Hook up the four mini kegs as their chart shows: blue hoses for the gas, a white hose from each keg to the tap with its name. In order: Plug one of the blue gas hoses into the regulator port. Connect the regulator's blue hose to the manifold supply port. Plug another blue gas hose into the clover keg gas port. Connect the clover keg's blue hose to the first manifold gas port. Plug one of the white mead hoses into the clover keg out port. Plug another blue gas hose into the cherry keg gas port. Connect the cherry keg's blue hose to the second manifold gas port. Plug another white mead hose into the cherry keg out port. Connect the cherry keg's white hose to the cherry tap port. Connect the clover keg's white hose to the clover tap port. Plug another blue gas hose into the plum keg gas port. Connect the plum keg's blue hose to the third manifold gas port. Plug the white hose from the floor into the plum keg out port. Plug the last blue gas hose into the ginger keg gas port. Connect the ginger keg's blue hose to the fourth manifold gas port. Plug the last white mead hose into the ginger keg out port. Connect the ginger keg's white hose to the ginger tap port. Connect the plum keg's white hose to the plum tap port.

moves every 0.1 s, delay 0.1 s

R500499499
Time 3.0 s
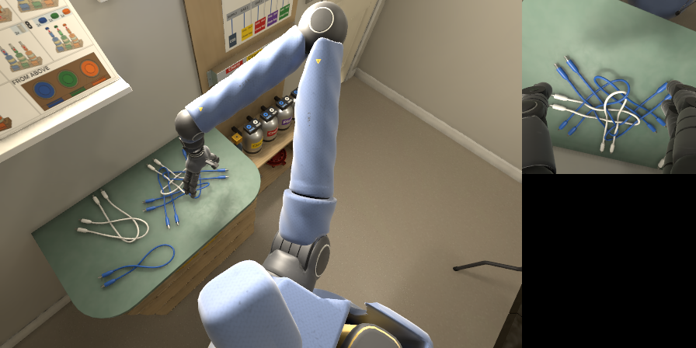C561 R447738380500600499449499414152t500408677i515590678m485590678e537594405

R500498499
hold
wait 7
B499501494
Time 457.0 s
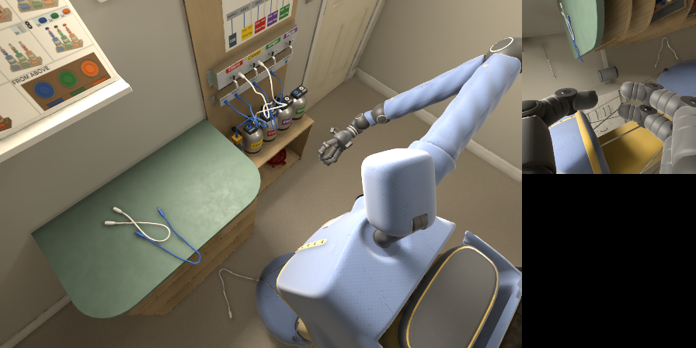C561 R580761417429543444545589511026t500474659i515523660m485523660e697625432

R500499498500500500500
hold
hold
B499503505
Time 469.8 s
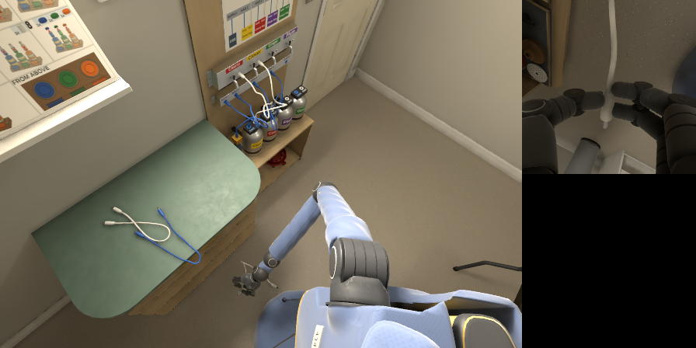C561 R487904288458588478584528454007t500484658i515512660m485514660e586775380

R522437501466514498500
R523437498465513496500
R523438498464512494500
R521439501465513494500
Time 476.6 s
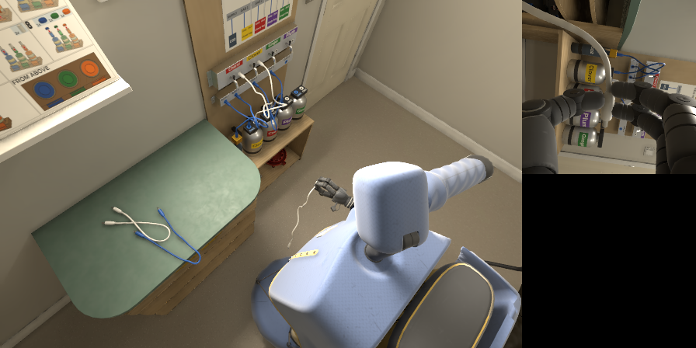C561 R582799408418503557493400495007t500484659i515511660m485514661e724718384

R508489533493495509500
R510484540491492513500
R511481546489490516500t500515491i500488493m500486493
R512479552488490517500t500517490i500486492m500485492
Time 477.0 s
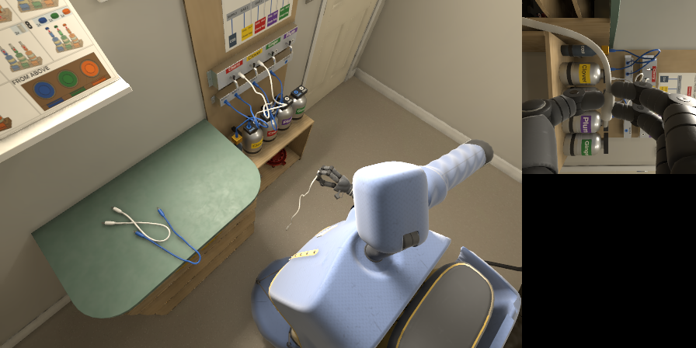C561 R586793425412495547511401509007t500483659i515511660m485514661e719705400

R514479557487490518500t500518488i500485491m500484491
R515478562488490518500
R515478564488490518500
R515478565488489518500t500518489
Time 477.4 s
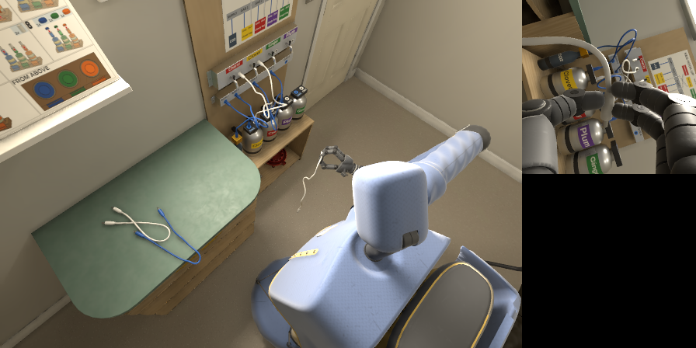C561 R591784450408480534531410530006t500484659i515511660m485514661e715700407

R516478564488489517500
R515479561489490516500
R513480558489490515500
R511482554490490514500
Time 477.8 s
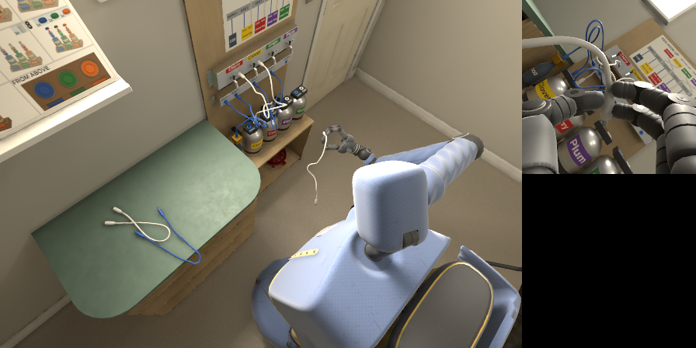C561 R596777473409466524541423548006t500484659i515511660m485514661e715710404

R510482550490491513500e484562484
R509484549490492512500e477562489
R508485555488493509500e473553497
R508488561484494505500e474537507
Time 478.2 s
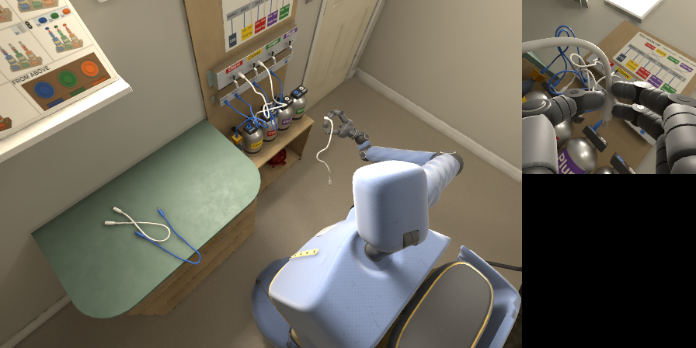C561 R600770495413454516545438565006t500484659i515511660m485514661e710733398

R508493564481497497500e485504519
R507499564478500490500e497473527
R504501562476503485500e505450531
R499504558475505483500e506442531
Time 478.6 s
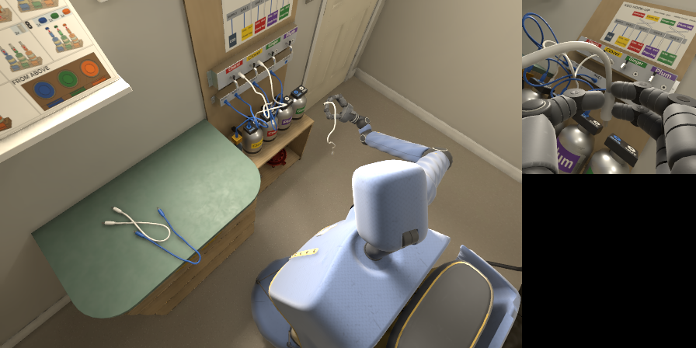C561 R602769526408468525537458583006t500484659i515511660m485514661e703731408

R492506552476507483500e503442530
R486507546477508484500e498453527
R480508540481506488500e493479518
R475508533484503493500e487508511
